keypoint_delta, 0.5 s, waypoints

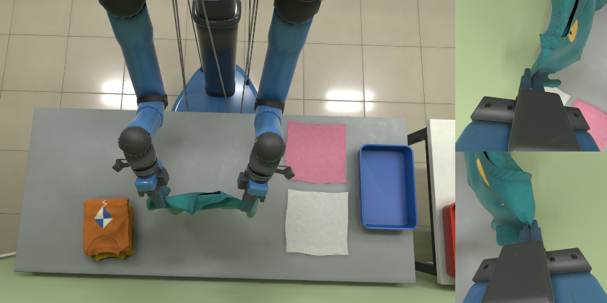R -185 1009 27, 17 74 -65, -10 -64 -76, 4. L 59 1009 17, -22 75 -63, -4 64 77, 6. Base. Camera 1452, 1 99 17, 100 -1 0

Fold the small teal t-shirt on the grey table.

R494508448500497496501503502 L501502447500496496500502503 B500500500
